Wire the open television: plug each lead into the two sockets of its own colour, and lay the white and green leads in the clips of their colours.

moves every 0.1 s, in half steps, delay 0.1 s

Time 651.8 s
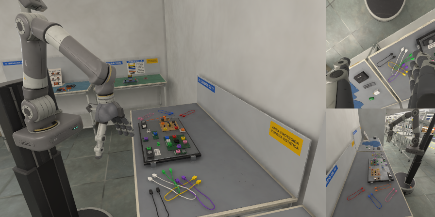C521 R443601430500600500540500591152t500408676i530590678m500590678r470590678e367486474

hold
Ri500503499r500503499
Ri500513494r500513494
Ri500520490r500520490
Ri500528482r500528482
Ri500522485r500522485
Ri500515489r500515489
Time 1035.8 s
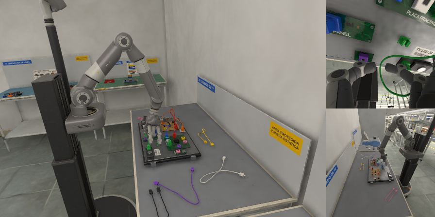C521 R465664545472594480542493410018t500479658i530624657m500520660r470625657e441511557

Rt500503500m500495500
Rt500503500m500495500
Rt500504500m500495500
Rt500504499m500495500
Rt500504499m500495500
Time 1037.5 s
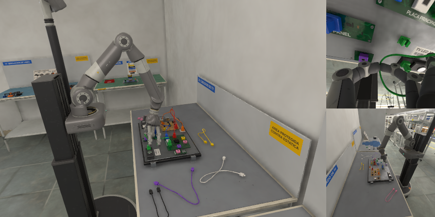C521 R465664545472594480542493410000t500487658i530613666m500507660r470613667e441511557

Ri500506496r500503497
Ri500506496r500505497
hold
Ri500503497r500506496
Rr500505496
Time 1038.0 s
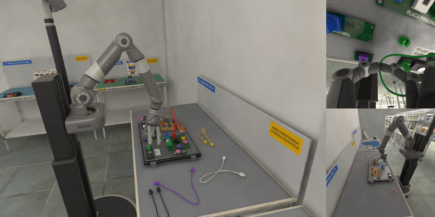C521 R465664545472594480542493410000t500487658i530616664m500507660r470615665e441511557

Ri500504497r500503497
Ri500506495r500503497
Ri500506495r500505496
Ri500502498r500506495
Rr500506495
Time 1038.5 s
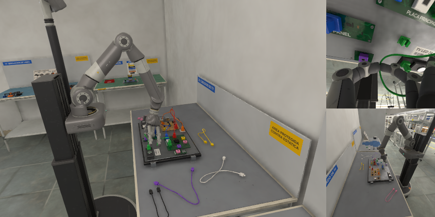C521 R465664545472594480542493410000t500487658i530621661m500507660r470622660e441511557

Rr500502498
Ri500502498
Rr500502498
R502500499
R512496496502500496500i500502498
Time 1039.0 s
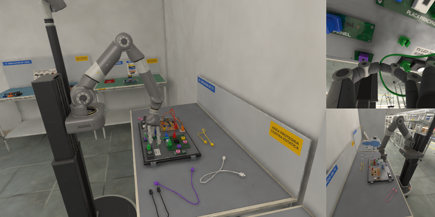C521 R465664545472594480542493410000t500487658i530619662m500507660r470625656e441511557

R526492491502502493500
R541494484506504491500
R551500481507504490500i500502498
R554502479508504487500
R556502481506504485500i500503498
